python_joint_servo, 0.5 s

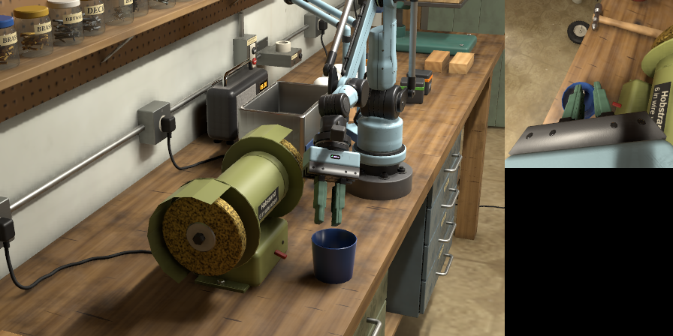R joints -42 6 133 13 53 139, 297 324 123, 32 54 -78, 94 -26 21, 21. Camera 895 1467 747, -34 -86 -38, -93 38 -2
arm.servo_j([-0.741, 0.103, 2.314, 0.227, 0.926, 2.433])
arm.gripper.move(0.021)

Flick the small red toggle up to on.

arm.servo_j([-0.783, 0.470, 2.034, -0.040, 1.303, 1.920])
arm.gripper.move(0.000)
